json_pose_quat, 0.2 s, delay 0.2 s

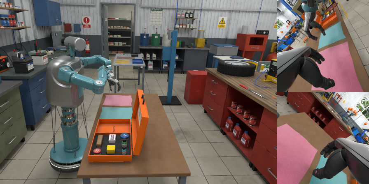R 469 -41 957, 2 0 -100, 100 -3 2, 51, tips 15 14 124, 21 79 126, 4 80 126. L 415 160 958, 0 0 -100, -50 87 0, 65, tips 16 -7 125, 21 -87 125, 4 -87 125. Base. Camera 592 -1813 1580, 5 94 -34, 100 -5 3
{"right": {"position": [0.469, -0.041, 0.957], "rotation": [0.006, 0.717, 0.697, 0.005], "gripper": 0.051, "thumb": [0.015, 0.014, 0.124], "index": [0.021, 0.079, 0.126], "middle": [0.004, 0.080, 0.126]}, "left": {"position": [0.415, 0.160, 0.958], "rotation": [0.002, -0.257, 0.966, -0.002], "gripper": 0.065, "thumb": [0.016, -0.007, 0.125], "index": [0.021, -0.087, 0.125], "middle": [0.004, -0.087, 0.125]}, "base": [0.000, 0.000, 0.000]}

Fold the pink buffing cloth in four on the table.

{"right": {"position": [0.478, -0.044, 0.956], "rotation": [0.006, 0.716, 0.698, 0.005], "gripper": 0.064, "thumb": [0.015, 0.005, 0.124], "index": [0.021, 0.088, 0.125], "middle": [0.004, 0.088, 0.126]}, "left": {"position": [0.422, 0.163, 0.958], "rotation": [0.002, -0.299, 0.954, -0.002], "gripper": 0.071, "thumb": [0.016, -0.004, 0.125], "index": [0.021, -0.090, 0.125], "middle": [0.004, -0.090, 0.125]}}
